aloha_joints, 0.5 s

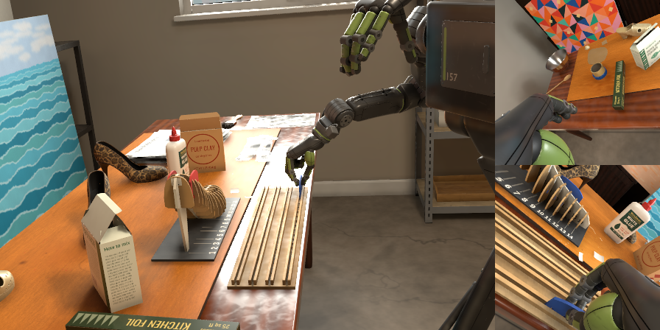R joints -46 35 27 125 18 -54 40, 273 -460 58, 6 -3 -100, 86 -50 6, 0, tips 15 38 124, 24 53 125, 6 53 125, -10 40 65, -21 39 59. L joints 115 49 -76 113 85 -98 63, 443 184 484, 0 0 -100, -100 0 0, 96, tips 15 12 123, 21 -106 124, 4 -106 125, -13 -107 122, -28 -104 102. Torso joints 455. Base. Camera 967 943 625, -34 -89 -31, -92 38 -8
[1.999, 0.863, -1.320, 1.978, 1.475, -1.703, 1.091, 1.00, 0.015, 0.012, 0.123, 0.021, -0.106, 0.124, 0.004, -0.106, 0.125, -0.013, -0.107, 0.122, -0.028, -0.104, 0.102, -0.795, 0.614, 0.471, 2.188, 0.316, -0.948, 0.706, 0.00, 0.015, 0.038, 0.124, 0.024, 0.053, 0.125, 0.006, 0.053, 0.125, -0.010, 0.040, 0.065, -0.021, 0.039, 0.059, 0.455, 0.000, 0.000, 0.000]

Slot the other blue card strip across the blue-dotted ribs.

[1.998, 0.863, -1.321, 1.977, 1.474, -1.703, 1.091, 1.00, 0.015, 0.012, 0.123, 0.021, -0.106, 0.124, 0.004, -0.106, 0.125, -0.013, -0.107, 0.122, -0.028, -0.104, 0.102, -0.577, 0.750, 0.405, 2.184, 0.375, -1.154, 0.755, 0.00, 0.017, 0.055, 0.118, 0.022, 0.046, 0.122, 0.005, 0.045, 0.121, -0.010, 0.040, 0.059, -0.021, 0.040, 0.054, 0.455, 0.000, 0.000, 0.000]
